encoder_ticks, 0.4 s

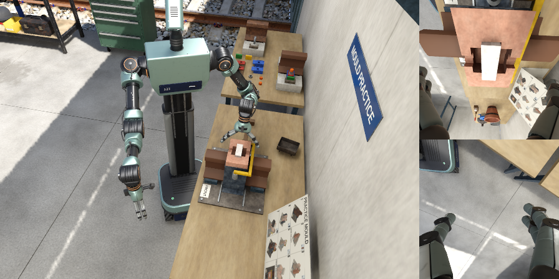R joints 56 4 51 3 -107 -11, 663 -279 309, -1 0 -100, 99 14 -1, 117, tips 0 -68 145, 12 66 147, -12 66 146. L joints -5 36 136 42 -104 -85, 395 274 297, 26 -13 -96, 41 91 -1, 126, tips 0 98 130, 12 -100 131, -12 -100 131. Torso joints 861. Base. Camera 1388 -144 1469, -66 17 -73, 22 98 2
2683,2099,2624,2080,833,1926,117,0,-68,145,12,66,147,-12,66,146,1990,2455,3597,2526,860,1078,126,0,98,130,12,-100,131,-12,-100,131,861,0,0,2048

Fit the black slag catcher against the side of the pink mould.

2683,2099,2623,2079,833,1926,117,0,-68,145,12,66,147,-12,66,146,2000,2473,3602,2547,856,1094,126,0,94,133,12,-92,135,-12,-91,136,861,0,0,2048
